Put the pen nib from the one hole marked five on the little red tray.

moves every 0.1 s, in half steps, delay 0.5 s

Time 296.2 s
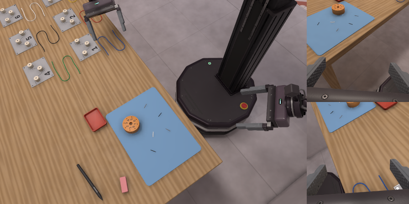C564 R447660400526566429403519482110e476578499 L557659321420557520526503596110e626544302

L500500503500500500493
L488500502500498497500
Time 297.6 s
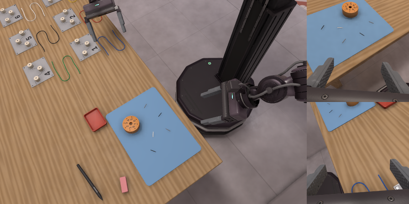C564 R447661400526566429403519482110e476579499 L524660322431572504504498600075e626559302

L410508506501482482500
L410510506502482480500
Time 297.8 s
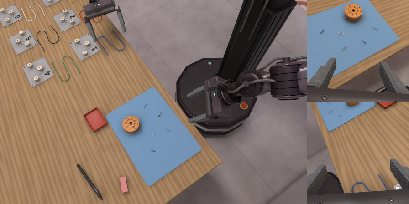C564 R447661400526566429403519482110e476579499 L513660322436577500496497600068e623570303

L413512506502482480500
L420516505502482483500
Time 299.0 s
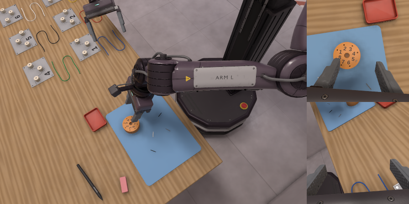C564 R447661400526566429403519482110e476579499 L470669324465593486466501594061e571602318

L504498499
hold
hold
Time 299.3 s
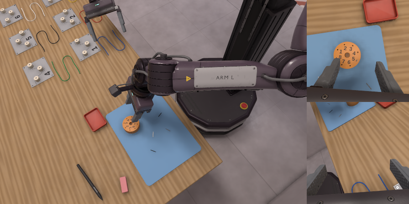C564 R447661400526566429403519482110e476579499 L470669324465593486466501594061e571602318

hold
L499506498501500502460
L495514497501500502460
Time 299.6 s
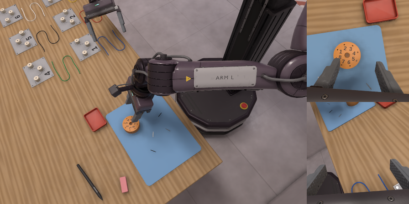C564 R447661400526566429403519482110e476579499 L470669324465593486466501594061e571602318

L493522495500500500460
L493526495
L497526497
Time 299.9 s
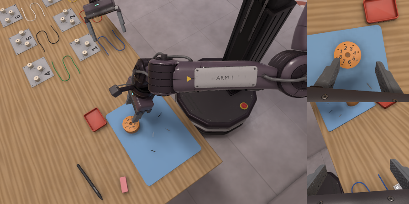C564 R447661400526566429403519482110e476579499 L471669324465593486466501594061e571602318

L500520500498500501463
L503512500
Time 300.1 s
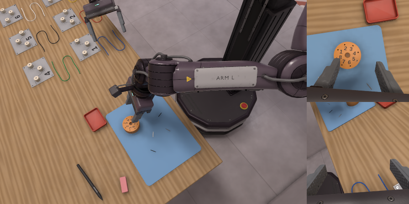C564 R447661400526566429403519482110e476579499 L470670324464592487465500594061e571602318

L503506500
hold
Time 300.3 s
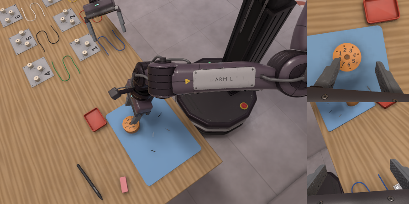C564 R447661400526566429403519482110e476579499 L469673323465593487466500594057e570602319

hold
hold
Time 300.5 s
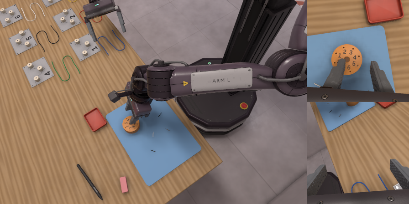C564 R447661400526566429403519482110e476579499 L468676323465593487466500594028e570603319

hold
hold
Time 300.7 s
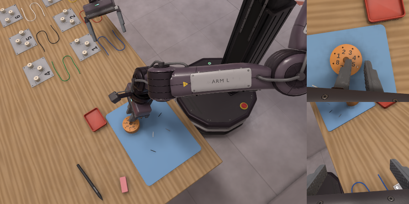C564 R447661400526566429403519482110e476579499 L468677323464592486466501594015e570603319

L503500500500500500493
hold
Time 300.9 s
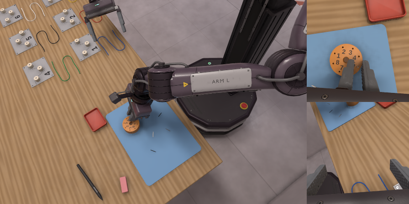C564 R447661400526566429403519482110e476579499 L468677323464592486466501594013e570603319

L503498500
hold
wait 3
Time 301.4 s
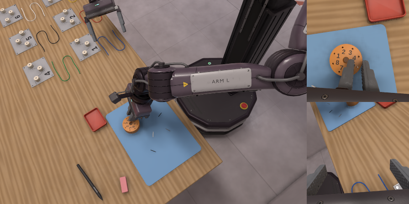C564 R447661400526566429403519482110e476579499 L468678323464592486466501594013e570603319

hold
L503492500
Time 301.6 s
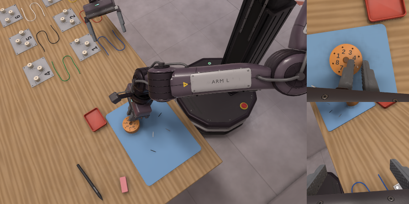C564 R447661400526566429403519482110e476579499 L468677323464592486466501594010e570603319

L503486500
L502480499
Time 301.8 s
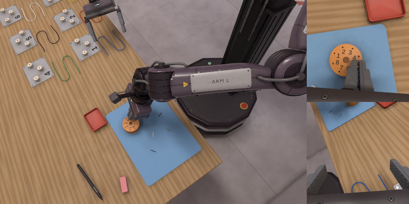C564 R447661400526566429403519482110e476579499 L468677323464592486466501594002e570603319

L500476500
L490474500500500503500
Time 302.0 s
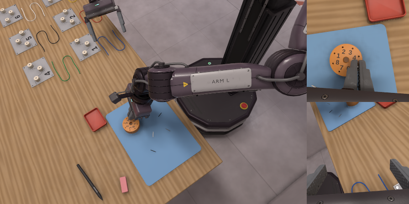C564 R447661400526566429403519482110e476579499 L468677323464592486466501594002e570603319

L474476500
L452480500499502506500
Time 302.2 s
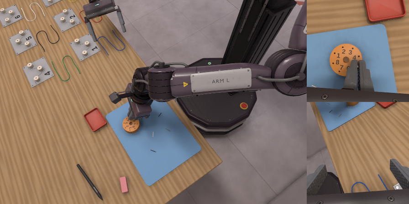C564 R447661400526566429403519482110e476579499 L469676323464592486466501594002e570603319

L432486501499504508500
L422492501498506510500
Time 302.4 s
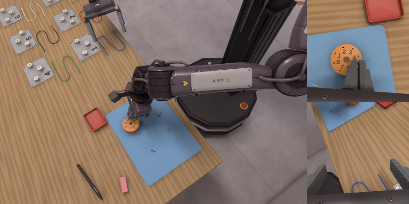C564 R447661400526566429403519482110e476579499 L468674323464592486466501594002e570602318

L422498501496504511500
L423506500496504511500
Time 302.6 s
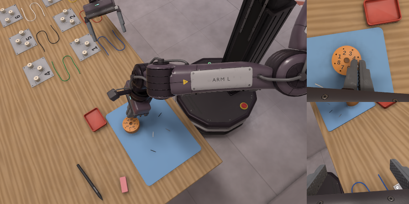C564 R447661400526566429403519482110e476579499 L467672323463592486466500594002e568602319

L426512500498504510500
L436520500496504508500
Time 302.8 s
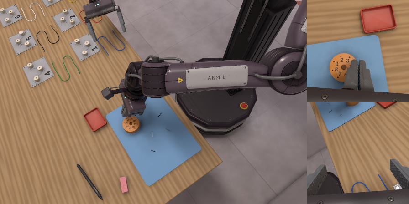C564 R447661400526566429403519482110e476579499 L460670323461591486467500594002e563600320

L452526500498504507500
L474524500498502507500
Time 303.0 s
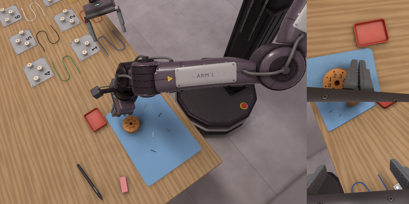C564 R447661400526566429403519482110e476579499 L451670323458590486469500595002e556599323

L494516499
L504508499
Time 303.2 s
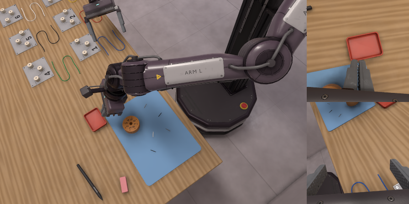C564 R447661400526566429403519482110e476579499 L442671323454588486470500595002e549597327

hold
hold
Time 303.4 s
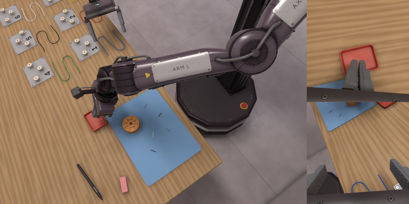C564 R447661400526566429403519482110e476579499 L435674323452587486471500596002e543595332

hold
L503498500
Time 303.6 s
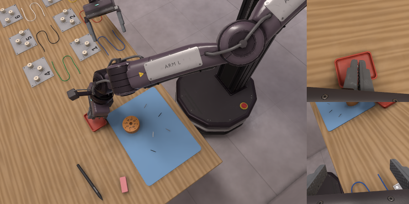C564 R446661400526566429403519482110e476579500 L432677323450586486472500596002e542595334

hold
hold
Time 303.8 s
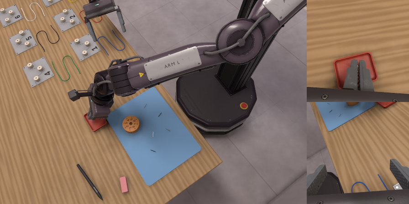C564 R447661400526566429403519482110e476579500 L432677323450585485472500596002e542595334

hold
L506508501
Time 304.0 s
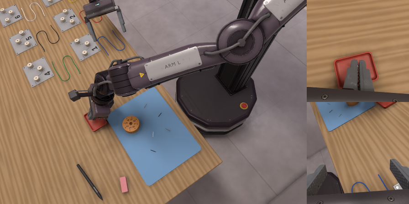C564 R447661400526566429403519482110e476579499 L433677323450585485472500596002e542595334

L506516501
L504514502
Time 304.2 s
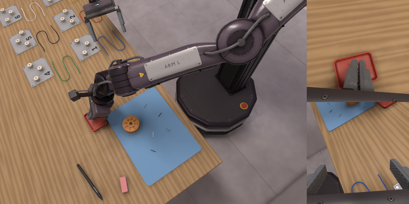C564 R447661400526566429403519482110e476579499 L432677323450585485472500596002e542595334

L503508500
hold
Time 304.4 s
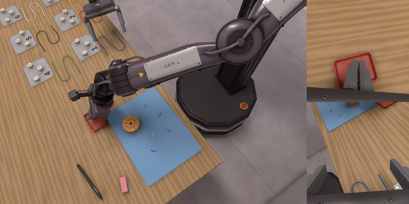C564 R447661400526566429403519482110e476579499 L432677323450585485472500596002e542595334

hold
hold
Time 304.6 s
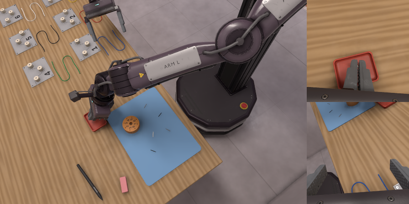C564 R447661400526566429403519482110e476579499 L433679323450585485472500596002e541595336

hold
hold
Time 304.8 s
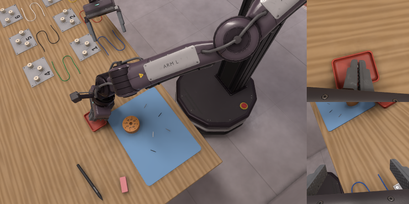C564 R447661400526566429403519482110e476579499 L432681323450585485472500596002e540595337

hold
L506496501
L507496502
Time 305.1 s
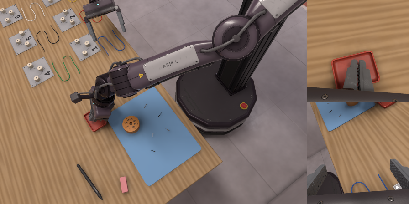C564 R447661400526566429403519482110e476579499 L432681323450585485472500596002e540595337

L508496501
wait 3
L503498500500500500518
